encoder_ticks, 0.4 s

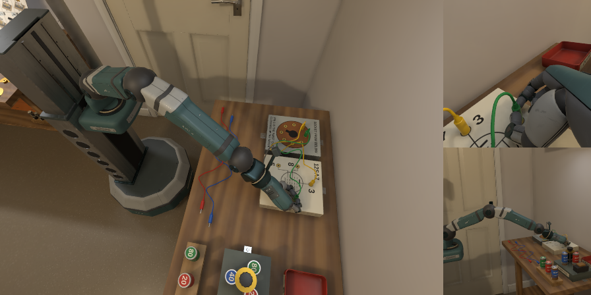R joints 23 59 59 6 62, 839 -297 851, 68 29 -68, 37 -93 -2, 0, tips 16 36 106, 19 58 109, 6 44 63. Torso joints 491. Base. Camera 675 -560 1556, -13 50 -85, 98 17 -5
2314,2720,2719,2113,2754,0,16,36,106,19,58,109,6,44,63,491,0,0,2048

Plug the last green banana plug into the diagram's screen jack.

2315,2729,2724,2104,2755,0,21,58,91,25,33,90,6,44,63,491,0,0,2048
